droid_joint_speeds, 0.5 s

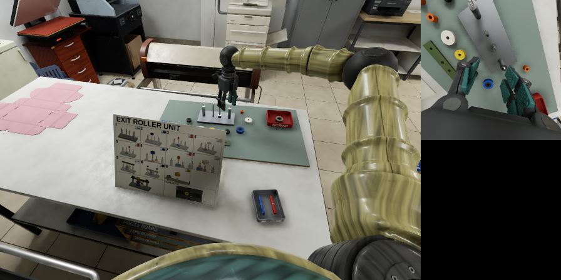R joints 101 53 67 81 99 77 13, 845 -447 139, 0 0 -100, 22 -98 0, 55. Torso joints 817. Base. Head -24 46. Camera 123 -35 727, 64 -28 -72, -41 -91 0

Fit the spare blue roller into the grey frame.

[-0.05, -0.35, 0.03, -0.13, 0.05, -0.02, -0.29, 0.51, 0.000, 0.000, 0.000, 0.000, 0.00, 0.00]
